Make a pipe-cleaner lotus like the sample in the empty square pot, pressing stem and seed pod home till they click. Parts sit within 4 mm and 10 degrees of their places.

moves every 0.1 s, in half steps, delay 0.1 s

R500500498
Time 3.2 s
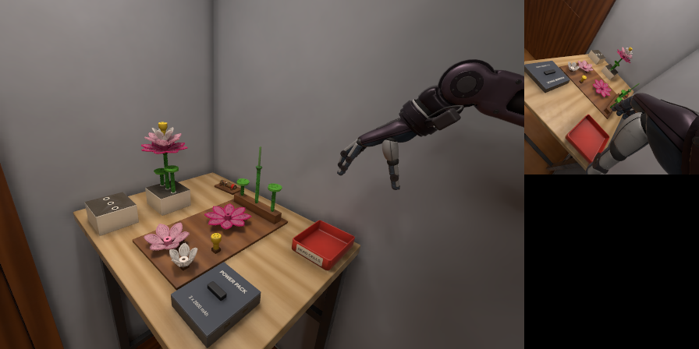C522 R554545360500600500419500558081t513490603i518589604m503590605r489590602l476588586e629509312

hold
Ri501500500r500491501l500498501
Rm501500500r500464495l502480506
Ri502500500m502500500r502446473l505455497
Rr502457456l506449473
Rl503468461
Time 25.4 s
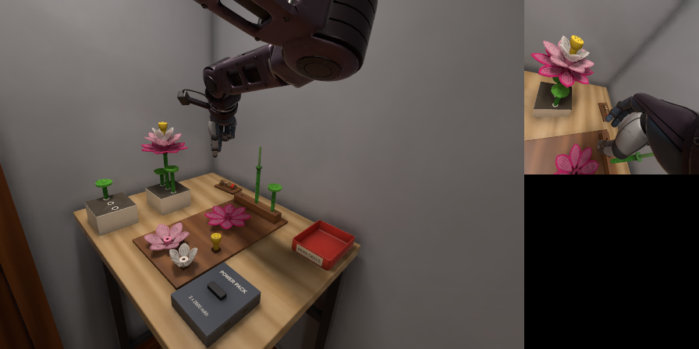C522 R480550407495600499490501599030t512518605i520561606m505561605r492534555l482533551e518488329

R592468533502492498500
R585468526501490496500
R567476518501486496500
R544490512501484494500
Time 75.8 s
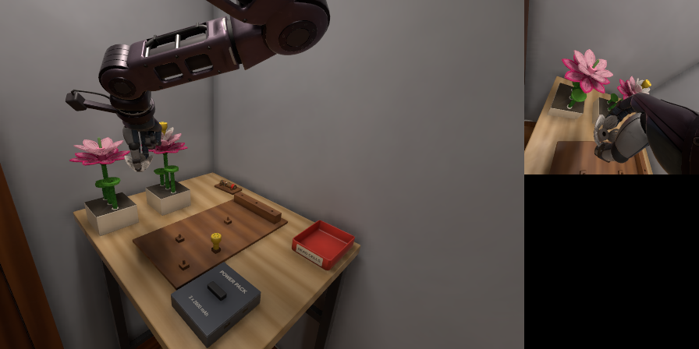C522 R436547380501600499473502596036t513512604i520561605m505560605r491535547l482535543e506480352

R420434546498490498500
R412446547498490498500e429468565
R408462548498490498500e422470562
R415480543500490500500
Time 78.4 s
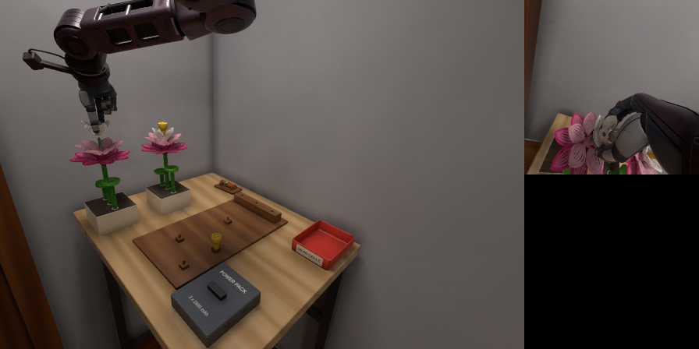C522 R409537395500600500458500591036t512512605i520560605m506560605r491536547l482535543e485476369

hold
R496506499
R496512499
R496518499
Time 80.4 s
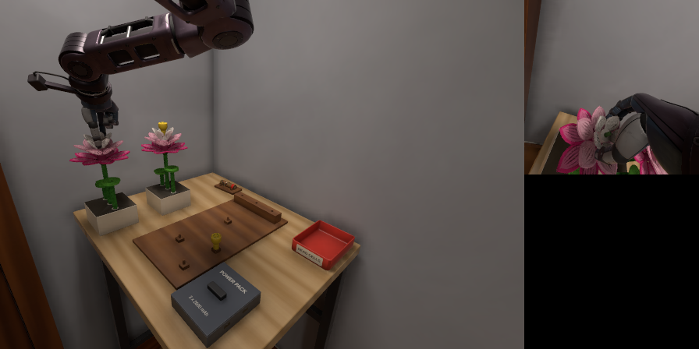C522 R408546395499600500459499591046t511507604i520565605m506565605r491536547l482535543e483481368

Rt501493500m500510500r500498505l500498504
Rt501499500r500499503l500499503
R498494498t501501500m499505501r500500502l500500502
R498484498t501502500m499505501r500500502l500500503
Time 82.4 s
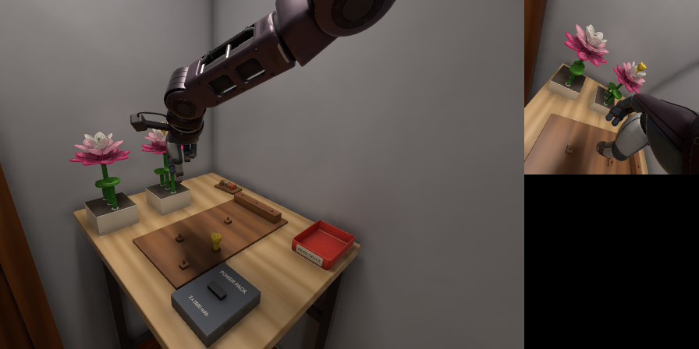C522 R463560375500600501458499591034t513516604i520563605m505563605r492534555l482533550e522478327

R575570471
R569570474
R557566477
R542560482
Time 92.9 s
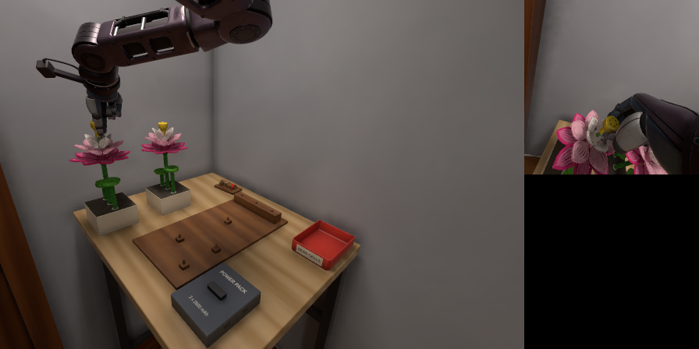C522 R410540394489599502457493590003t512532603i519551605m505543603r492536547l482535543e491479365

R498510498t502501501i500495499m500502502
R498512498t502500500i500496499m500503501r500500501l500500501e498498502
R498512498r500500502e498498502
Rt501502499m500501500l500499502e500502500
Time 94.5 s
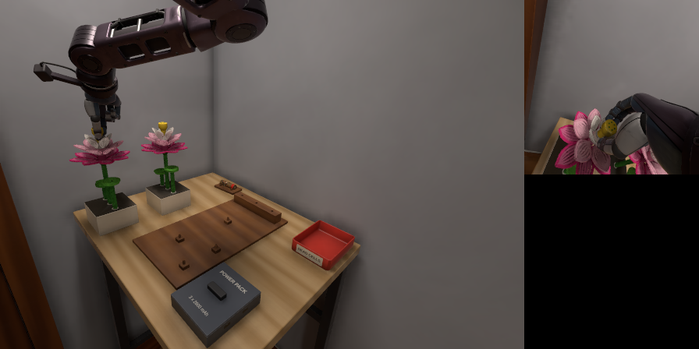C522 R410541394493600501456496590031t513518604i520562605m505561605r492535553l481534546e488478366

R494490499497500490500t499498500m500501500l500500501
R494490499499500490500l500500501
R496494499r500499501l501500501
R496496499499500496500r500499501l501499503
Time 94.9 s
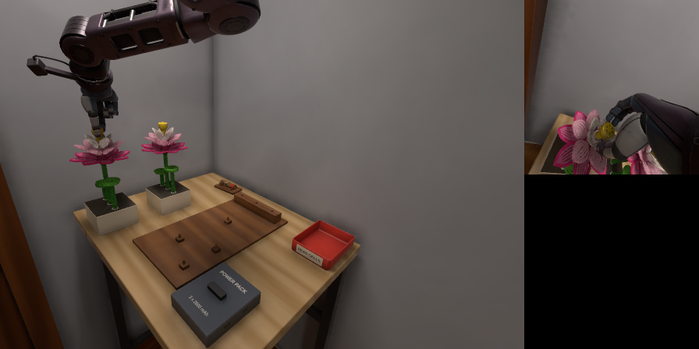C522 R409539394499600500456500590034t512516604i520562605m505562605r492534554l481534547e485476368

hold
hold
hold
R498498498t500505500i500495500m500495500
hold
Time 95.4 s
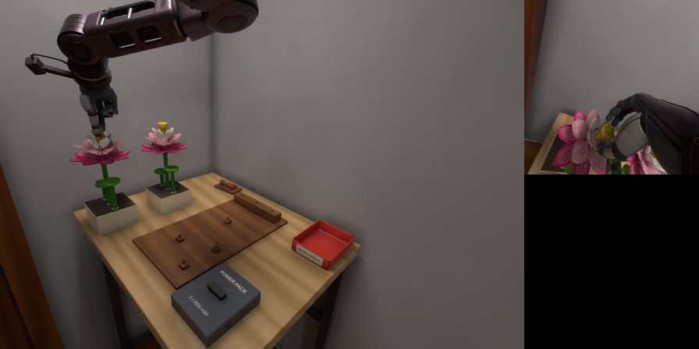C522 R409539394500600500456500590032t512517604i520562605m505561605r492534555l482533550e485475369

R498498498t500505500i500495500
Rt500504500i500495500m500495500
Rt500504500i500495500
Rt500504500i500495500m500495500
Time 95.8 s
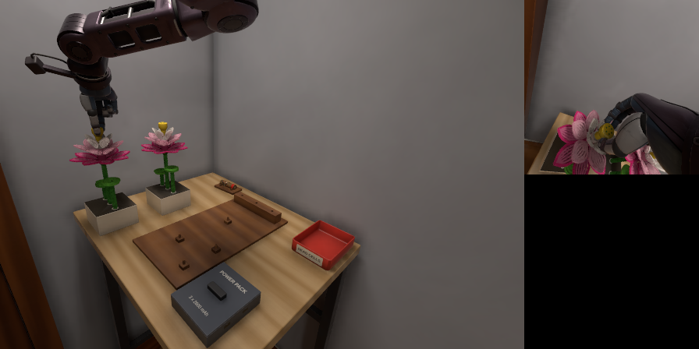C522 R409539394500600500456500590020t512523605i520555605m505555605r492534555l482533550e485475369

Rt500499500i500499500m500495500
Rt500499500m500497500
R498502498t501509498i499496499m500498499
R498506498t502518495i499492498m500496497r500500498l500500498
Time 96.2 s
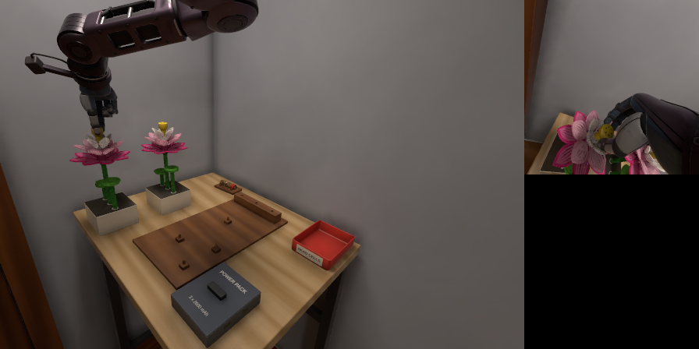C522 R409539394500600500456500590018t512522605i520554605m505552605r492534555l482533550e485475369

R498512498m500495497l501500498
R498516498t502516495i499492497m500494497r500500497
R498520498t502518494i499491497m500493497l501500498
R498522498t502519494i498490497r500500498
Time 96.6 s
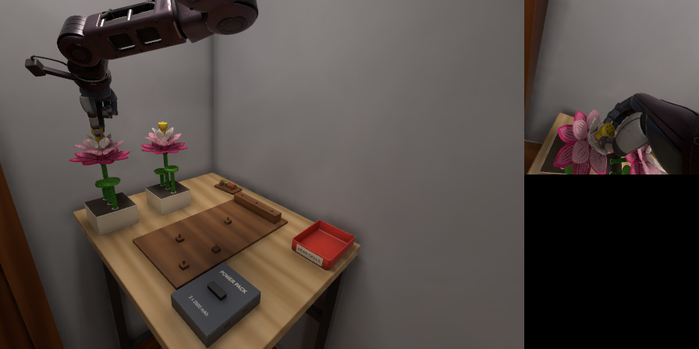C522 R409540394500600500456499590015t512524604i520553605m505552604r492534552l483533548e485476369

R500522500t502521493m499492498r500500498l500500498
R500518500m499492497r500500498l500500498
R500512500r500500498
R500504500
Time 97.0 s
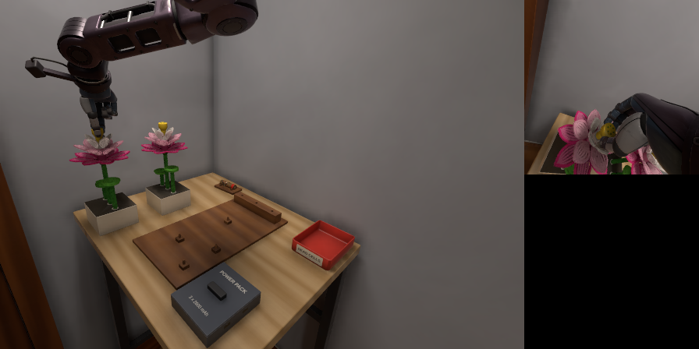C522 R409540394499600500456499590015t512525604i519553605m505552604r492533550l483533545e485476369

R500500500r499501498l500501498
R498496500
R498494498
hold
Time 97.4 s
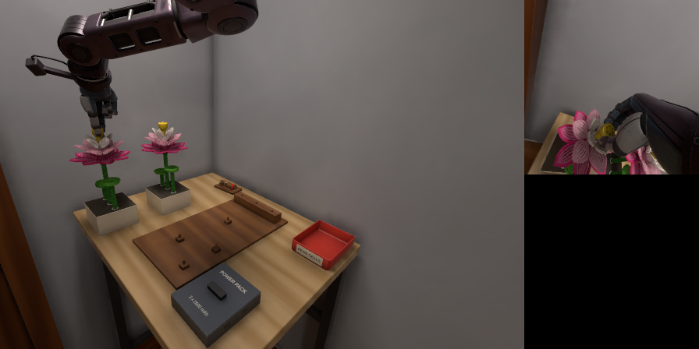C522 R409539394500600499456501590015t512525604i519553605m505552604r491534548l482534544e485476369

Rt503520493r500501499l500501499
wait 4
R498494498
hold
hold
R498492498
R498490498
hold
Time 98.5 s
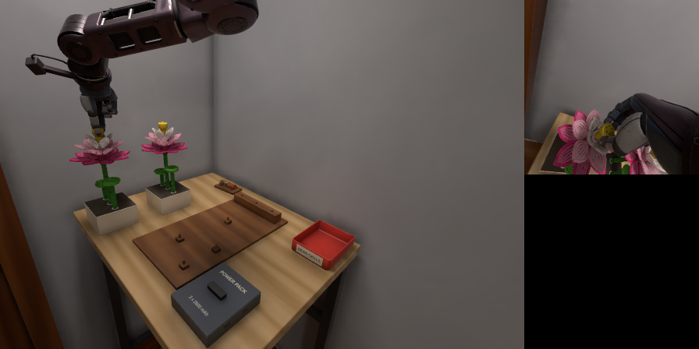C522 R409539394500600499456501590015t512525604i519554606m505552605r492535547l482535543e485476369

hold
hold
hold
R498496498
R498498498t501515495i499491497m500493497r500501500
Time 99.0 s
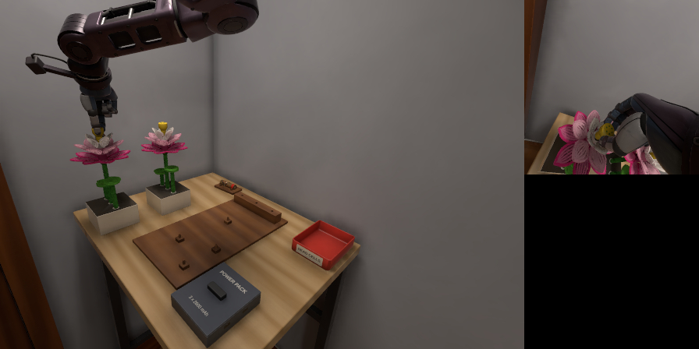C522 R409539395500600499456500590015t512525604i519554606m505552605r492535547l482535543e485476369

R497498496t500505499i500497499m500498499
Rt500499500i500501500m500501500r500499500
Rt500497500i500504500m500503500r500499500
Rt500496500i500506500m500505500
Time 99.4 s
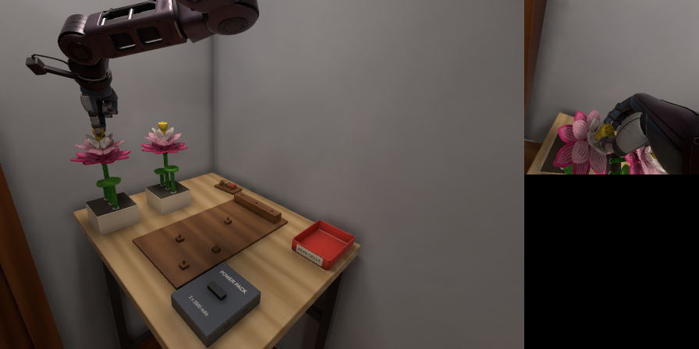C522 R409539394500600500456500590019t512523605i520554606m505554605r492535547l482535543e485476369

Rt501494500i500508500m500508500r500500503l500500502
Ri500505500r500499503l500499503
Rt501497500r500499506l500498505
Rm501501500l500499503
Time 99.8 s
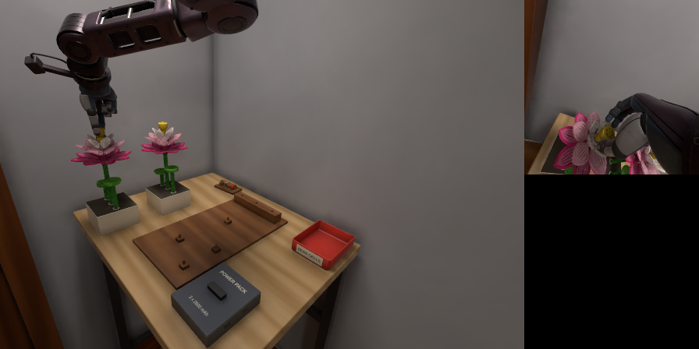C522 R409539394500600500456500590032t512517605i520562606m505561605r492534550l482534545e485476369

hold
R498498498r500500502l500500501
R498490498l500500501
R500478498e504480501
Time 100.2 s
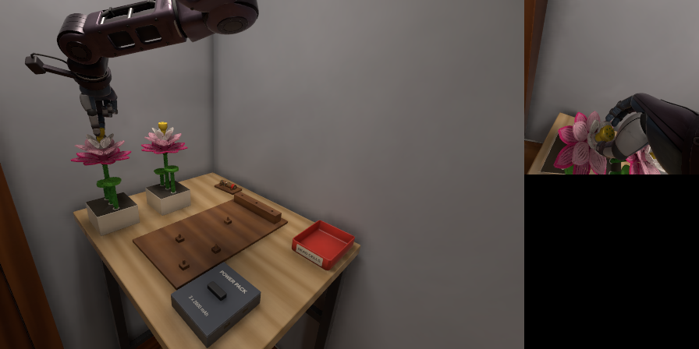C522 R409539394500600500456500590033t513516605i520562606m506562605r492534554l482533548e485475369

R510464497r500500501l501500502e512468498
R523456495
R551454492
R575458489
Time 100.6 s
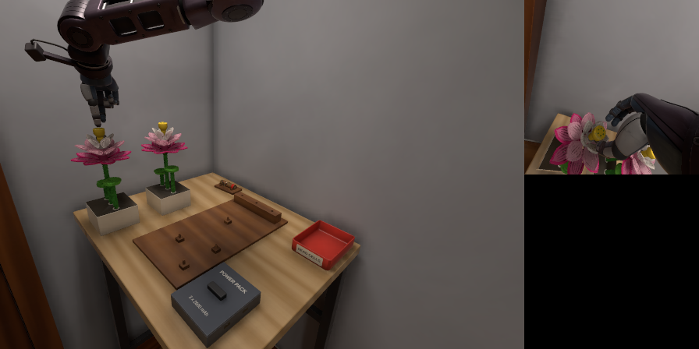C522 R413531394500600500456500590033t513516605i520562606m506562605r492534555l482533550e491469366

R589464487
R589470489e580470436
R574474493
R556480496
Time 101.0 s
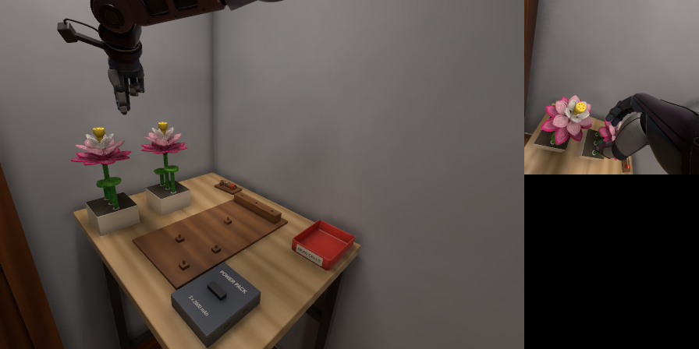C522 R431524392499600500456500590033t513516605i520562606m506562605r492534556l482533550e507463353

R536486499
R522492499
R510496499
hold
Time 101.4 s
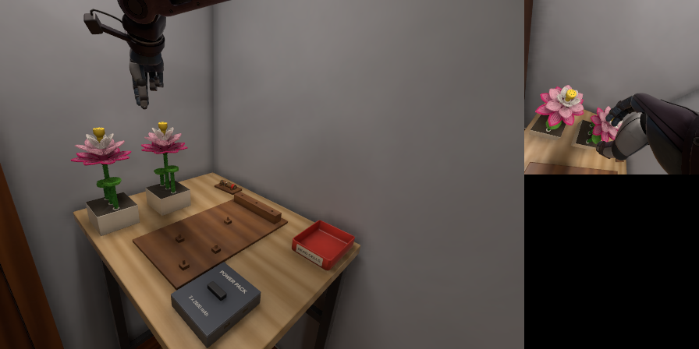C522 R439522392500600500456500590033t513516605i520562606m506562605r492534556l482533550e511462348

hold
R498498500
hold
hold
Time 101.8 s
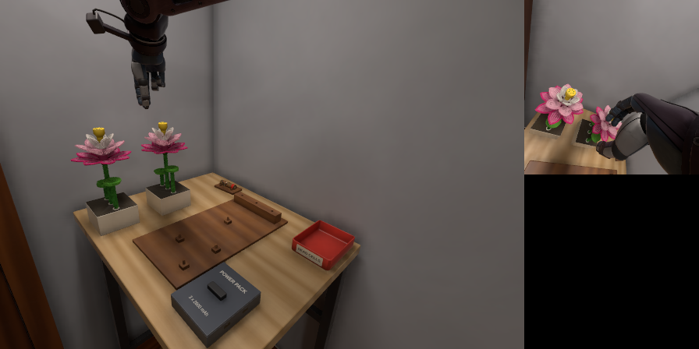C522 R439521392500600500456500590033t513516605i520562606m506562605r492534556l482533550e511461348

R498500498
hold
hold
hold
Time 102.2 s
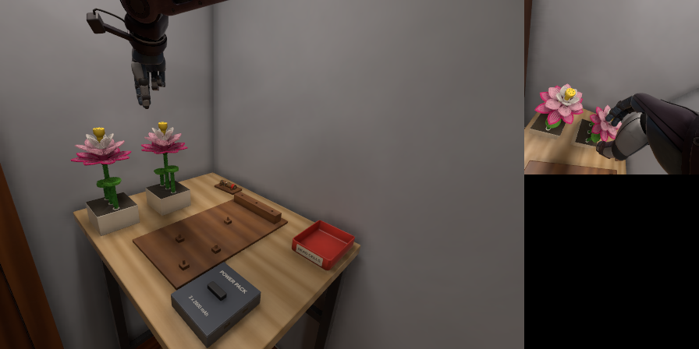C522 R439521392500600500456500590033t513516605i520562606m506562605r492534556l482533550e511462348

done
